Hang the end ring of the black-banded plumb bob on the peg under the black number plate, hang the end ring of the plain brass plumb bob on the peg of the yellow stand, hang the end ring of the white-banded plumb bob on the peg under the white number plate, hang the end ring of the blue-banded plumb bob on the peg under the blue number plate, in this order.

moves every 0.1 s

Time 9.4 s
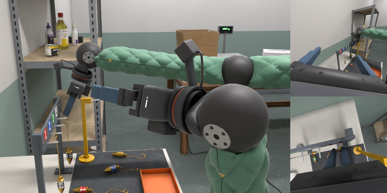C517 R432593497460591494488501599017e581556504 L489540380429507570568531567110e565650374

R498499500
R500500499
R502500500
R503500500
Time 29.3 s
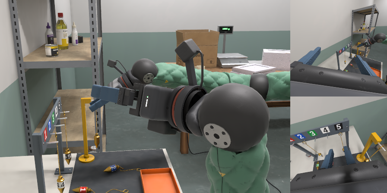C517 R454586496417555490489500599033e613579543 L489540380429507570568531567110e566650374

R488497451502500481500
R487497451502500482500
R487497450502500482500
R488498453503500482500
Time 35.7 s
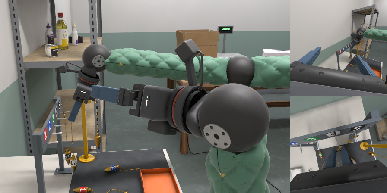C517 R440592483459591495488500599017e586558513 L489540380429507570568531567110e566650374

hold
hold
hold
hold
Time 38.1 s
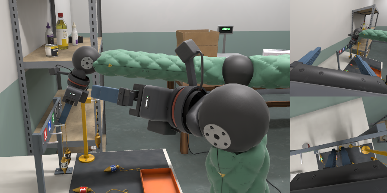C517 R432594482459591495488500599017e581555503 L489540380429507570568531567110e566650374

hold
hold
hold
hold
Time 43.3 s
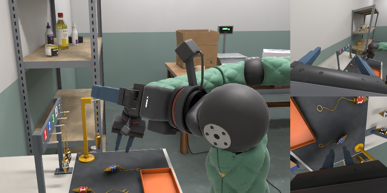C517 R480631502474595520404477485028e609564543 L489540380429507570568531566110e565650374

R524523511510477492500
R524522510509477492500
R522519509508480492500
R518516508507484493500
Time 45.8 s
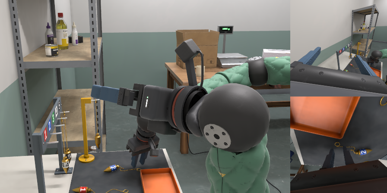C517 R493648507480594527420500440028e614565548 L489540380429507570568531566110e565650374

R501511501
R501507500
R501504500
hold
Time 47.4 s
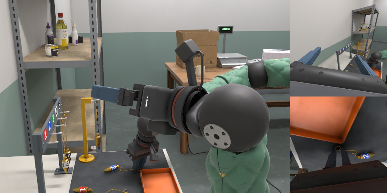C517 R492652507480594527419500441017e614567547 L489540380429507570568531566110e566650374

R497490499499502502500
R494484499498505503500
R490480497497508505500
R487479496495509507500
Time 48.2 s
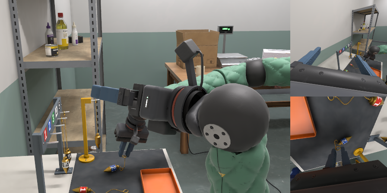C517 R480636504470593521408478467017e611565545 L489540380429507570568531566110e565650374

R475462494488519512500
R478460494487520512500
R480459495487520512500e493503492
R482459495487519512500e493505492
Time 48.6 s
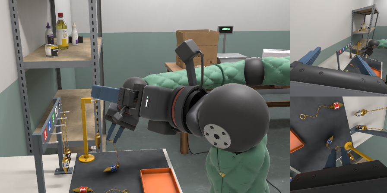C517 R468617501458590514410457506017e609564543 L489540380429507570568531567110e565650374

R485459494486519511500
R487460491485519510500
R489464486484518510500
R489468481484518510500
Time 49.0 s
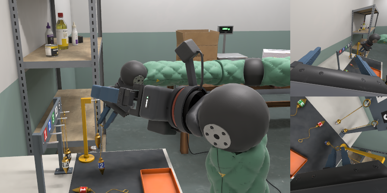C517 R462602496448585507424450541017e608564542 L489540380429507570568531567110e565650374

R489472476483518510500
R489479471483517509500
R489485465483517508500
R488488460483518507500
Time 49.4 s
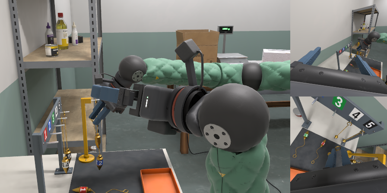C517 R456594483439579501445456571017e604568537 L489540380429507570568531566110e565650374

R488491458483517506500
R488494457483517505500
R489496460484516504500
R490496464486514503500
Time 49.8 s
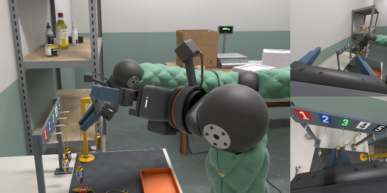C517 R451592465434575498467474591017e597574526 L489540380429507570568531567110e565650374

R492497471489511502500
R494497477491509501500
R496497482494507501500
R498498487496505501500
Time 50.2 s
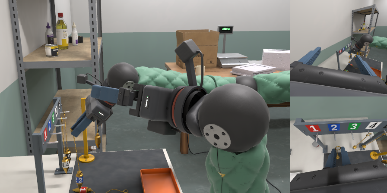C517 R447592455433574498480484597017e593577518 L489540380429507570568531567110e565650374

R499498492497503500500
hold
hold
hold
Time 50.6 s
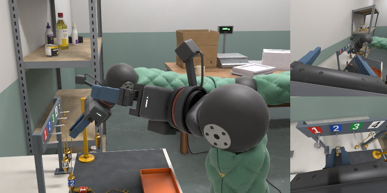C517 R447592454433574498481486597017e592577516 L489540380429507570568531567110e565650374

hold
hold
R502498500
hold
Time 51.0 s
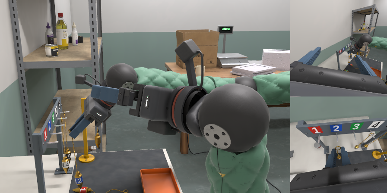C517 R447592454433574498481486597017e592577516 L489540380429507570568531567110e565650374

hold
hold
hold
hold
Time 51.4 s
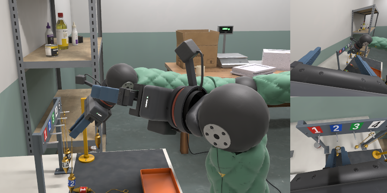C517 R447592454433574498481486597017e592577516 L489540380429507570568531566110e565650374

hold
hold
hold
hold
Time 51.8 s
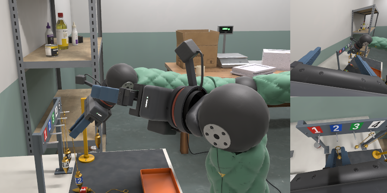C517 R447592454433574498481486597017e592577516 L489540380429507570568531566110e565650374

hold
hold
hold
hold
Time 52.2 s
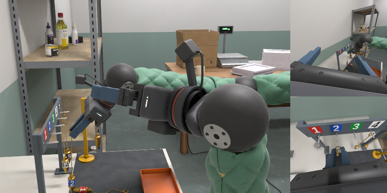C517 R447592454433574498481486597017e592577516 L489540380429507570568531566110e565650374

hold
hold
hold
R499497500
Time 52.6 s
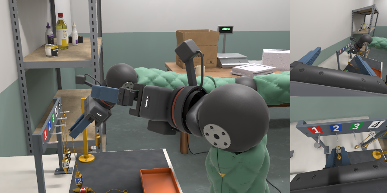C517 R447592454433574498481486597017e592577516 L489540380429507570568531566110e565650374

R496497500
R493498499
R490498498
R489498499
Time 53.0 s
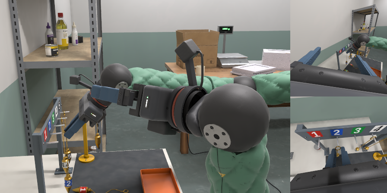C517 R442592453433574497481486597017e590576513 L489540380429507570568531567110e565650374

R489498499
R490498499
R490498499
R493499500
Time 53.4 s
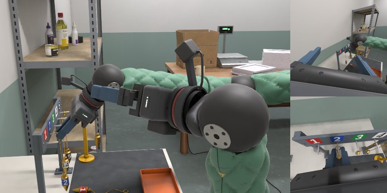C517 R437593453433574498481486597017e587574509 L489540380429507570568531567110e565650374

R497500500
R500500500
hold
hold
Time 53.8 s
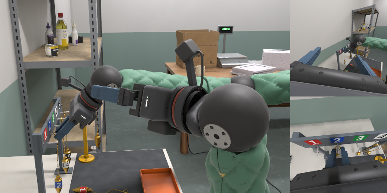C517 R436593453433574498481486597017e586574508 L489540380429507570568531567110e565650374

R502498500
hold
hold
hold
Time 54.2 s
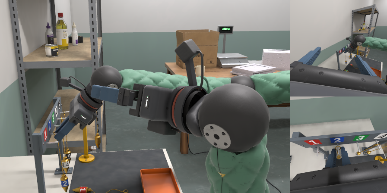C517 R436593453433574498481486597017e586574508 L489540380429507570568531567110e565650374

hold
hold
hold
hold
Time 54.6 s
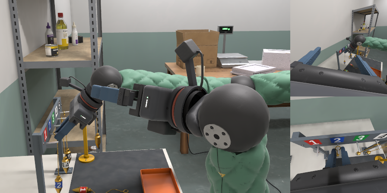C517 R437593453433574498481486597017e586574508 L489540380429507570568531567110e565650374

hold
hold
hold
hold
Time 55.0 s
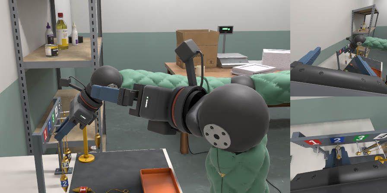C517 R437593453433574498481486597017e586574508 L489540380429507570568531567110e565650374

hold
hold
R502498500500500500529
hold
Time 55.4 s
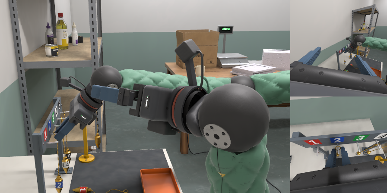C517 R437594453433574498481486597017e586574508 L489540380429507570568531567110e565650374

hold
hold
R501498501
hold
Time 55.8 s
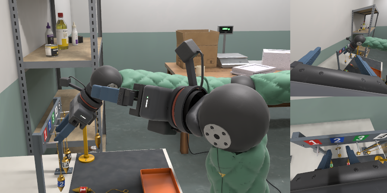C517 R436593453433574498481486597046e586574508 L489540380429507570568531567110e565650374

R503497500
R507495500
R512492501
R518487502
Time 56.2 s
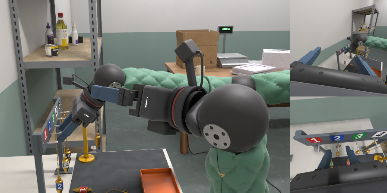C517 R440592453433574498481486597046e587574510 L489540380429507570568531566110e565650374

R523484502
R523486503500500498500
R524488502500500495500
R528487503500500491500
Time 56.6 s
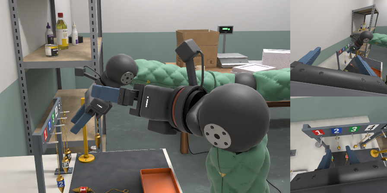C517 R450586454437577498481487597046e591573516 L489540380429507570568531566110e565650374

R532486502500500488500
R535484503500500486500
R534484504501500485500
R532484504501500486500e497490499
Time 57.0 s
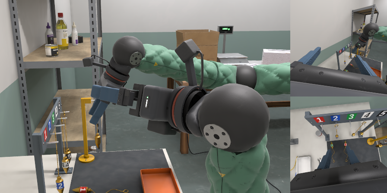C517 R462581455451587499479490597046e592568520 L489540380429507570568531566110e565650374

R527487503500500489500
R521489503500500492500
R514491502500500495500
R508495501
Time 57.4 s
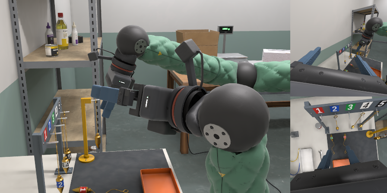C517 R471576456462593499478492597046e592565522 L489540380429507570568531566110e565650374

hold
hold
hold
hold
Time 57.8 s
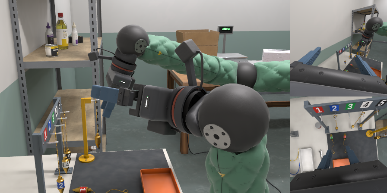C517 R471576456462593499478492597046e592565522 L489540380429507570568531567110e565650374

hold
hold
hold
hold
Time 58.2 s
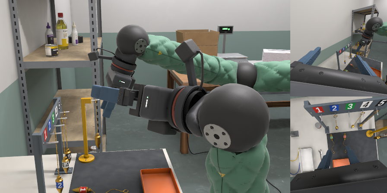C517 R471576456462593499478492597046e592565522 L489540380429507570568531567110e565650374

hold
hold
hold
hold
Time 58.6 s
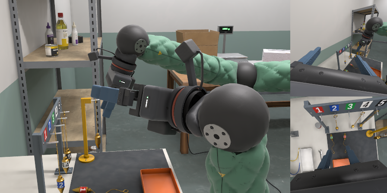C517 R471576456462593499478492597046e592565522 L489540380429507570568531567110e565650374

hold
hold
hold
hold
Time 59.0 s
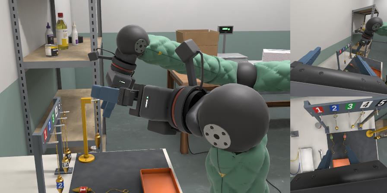C517 R471576456462593499478492597046e592565522 L489540380429507570568531567110e565650374

hold
hold
hold
hold
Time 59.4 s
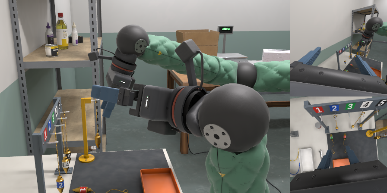C517 R471576456462593499478492597046e592565522 L489540380429507570568531567110e565650374

hold
hold
hold
hold
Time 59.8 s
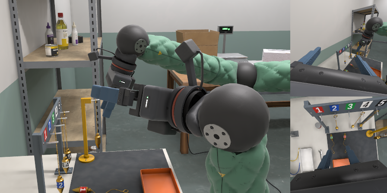C517 R471576456462593499478492597046e592565522 L489540380429507570568531567110e565650374

hold
hold
hold
hold
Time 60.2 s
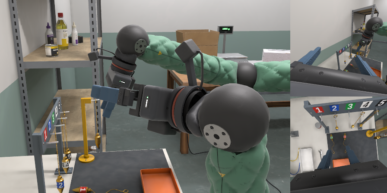C517 R471576456462593499478492597046e592565522 L489540380429507570568531567110e565650374

done
